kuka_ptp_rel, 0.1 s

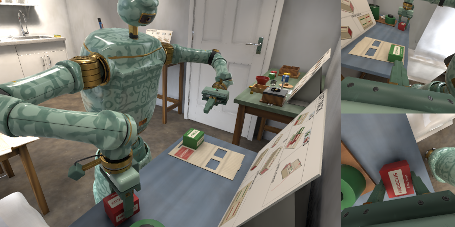R joints 106 81 -95 110 -124 104 -77, 459 -433 32, -1 -1 -100, -96 29 1, 57. L joints 96 58 -96 119 148 -33 120, 461 62 99, 2 -93 -38, -100 -2 0, 0. Torso joints 191. Base. Camera 750 -671 456, -48 76 -44, 84 54 2

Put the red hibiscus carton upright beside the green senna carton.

R: PTP_REL {A1 1.09, A2 -0.23, A3 0.69, A4 0.45, A5 -0.32, A6 2.25, A7 -0.68}
R: GRIP(53.9)
